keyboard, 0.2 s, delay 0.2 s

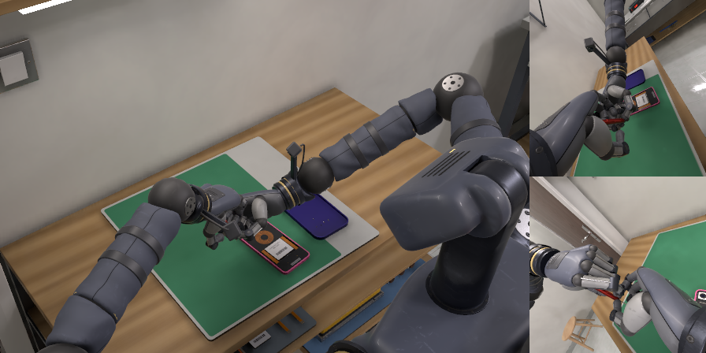R -45 868 805, -35 20 -92, -91 17 38, 0, tips 18 36 106, 19 54 108, 7 45 63, -10 42 57, -21 38 54. L -50 857 815, 5 99 14, -55 14 -82, 17, tips 17 -23 106, 17 -68 108, 6 -43 74, -10 -40 66, -21 -39 59. Base. Camera 1796, 2 66 75, 100 -2 0

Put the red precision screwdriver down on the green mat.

L> a9 r33 s12 x3
